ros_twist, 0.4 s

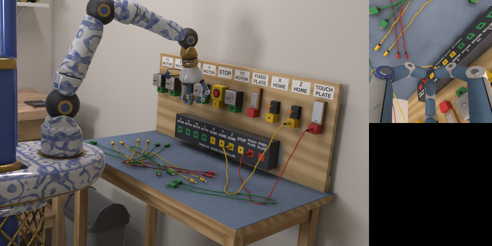R 534 -138 254, 25 4 -97, 95 15 26, 17, tips 0 -17 133, 14 8 133, -14 8 133. Base. Camera -687 -1415 582, 66 72 -23, 74 -66 7

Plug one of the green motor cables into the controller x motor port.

twist: {linear: {x: 0.040, y: 0.114, z: -0.001}, angular: {x: -0.02, y: 0.10, z: 0.05}}
gripper: {position: 0.017}
thumb: {thumb_x: 0.000, thumb_y: 0.000, thumb_z: 0.000}
index: {index_x: 0.000, index_y: 0.000, index_z: 0.000}
middle: {middle_x: 0.000, middle_y: 0.000, middle_z: 0.000}
cmd_vel: {linear: {x: 0.000, y: 0.000}, angular: {z: 0.000}}
